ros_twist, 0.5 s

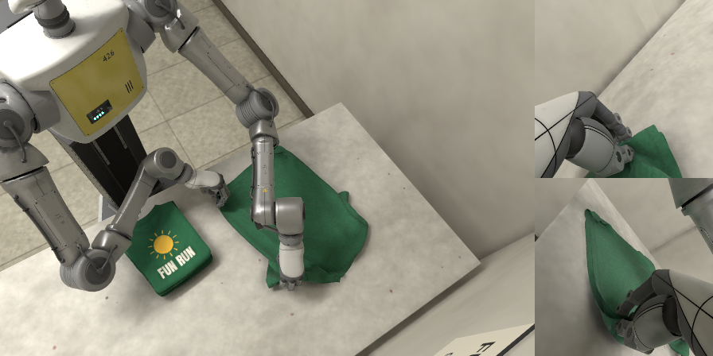R 416 40 34, 33 -14 -93, 70 70 14, 0, tips 20 56 130, 27 64 137, 5 58 134, -11 54 132. L 736 -38 39, 6 -6 -100, -67 74 -9, 0, tips 19 -50 132, 26 -63 137, 7 -60 135, -11 -54 132. Base. Camera 817 -301 1165, -25 39 -89, 81 58 3

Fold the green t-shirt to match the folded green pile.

right_twist: {linear: {x: 0.000, y: 0.000, z: -0.001}, angular: {x: 0.00, y: -0.02, z: -0.01}}
right_gripper: {position: 0.000}
right_thumb: {thumb_x: 0.000, thumb_y: 0.000, thumb_z: 0.000}
right_index: {index_x: 0.000, index_y: 0.000, index_z: 0.000}
right_middle: {middle_x: 0.000, middle_y: 0.000, middle_z: 0.000}
right_ring: {ring_x: 0.000, ring_y: 0.000, ring_z: 0.000}
left_twist: {linear: {x: 0.000, y: -0.002, z: -0.001}, angular: {x: 0.00, y: 0.00, z: 0.00}}
left_gripper: {position: 0.000}
left_thumb: {thumb_x: 0.000, thumb_y: -0.002, thumb_z: -0.001}
left_index: {index_x: 0.000, index_y: 0.000, index_z: 0.000}
left_middle: {middle_x: 0.000, middle_y: 0.000, middle_z: 0.000}
left_ring: {ring_x: 0.000, ring_y: 0.002, ring_z: 0.000}
cmd_vel: {linear: {x: 0.000, y: 0.000}, angular: {z: 0.000}}
